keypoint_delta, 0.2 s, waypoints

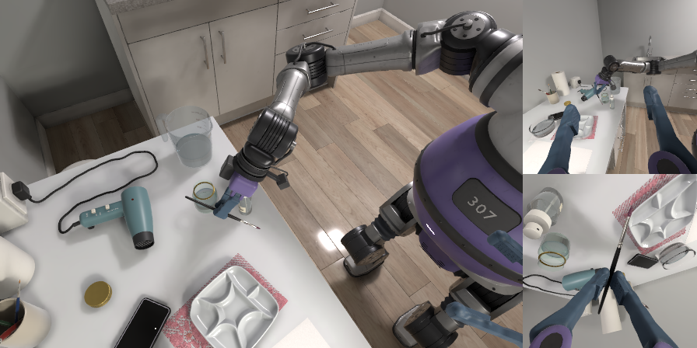R -70 580 324, -47 85 -25, -6 -31 -95, 4. L 287 393 128, -74 7 67, 65 -19 73, 100. Camera 1484, 2 81 58, 100 -2 0

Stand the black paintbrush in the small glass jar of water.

R498495521476482478487478470 L500500500
